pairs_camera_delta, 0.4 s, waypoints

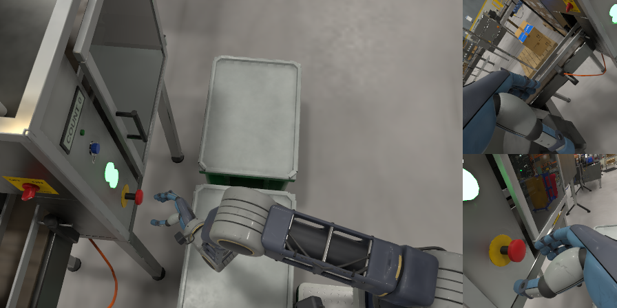R -196 147 1140, -92 7 38, 10 -91 41, 53, tips 12 7 104, 18 72 105, 3 72 105, -10 73 102. L -12 278 571, 0 42 91, 99 9 -5, 81, tips 13 10 103, 18 -89 104, 3 -89 105, -11 -90 102. Camera 2005, 0 -42 -91

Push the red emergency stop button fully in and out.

R: position x=-3 y=+3 z=+6 rotation rx=+0.0 ry=-1.3 rz=+0.6 grip=-1 thumb thumb_x=+0 thumb_y=+0 thumb_z=+0 index index_x=+0 index_y=+0 index_z=+0 middle middle_x=+0 middle_y=+0 middle_z=+0 ring ring_x=+0 ring_y=+0 ring_z=+0 | L: position x=+0 y=+0 z=+0
